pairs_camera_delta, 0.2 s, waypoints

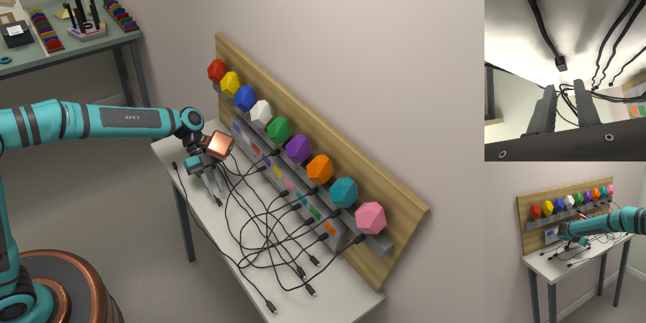R -81 88 1148, 40 92 -2, 86 -36 36, 22. Camera 1761, 0 -69 -72

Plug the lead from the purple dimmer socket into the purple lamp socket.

position x=+3 y=+21 z=+14 rotation rx=-0.1 ry=-0.3 rz=-0.3
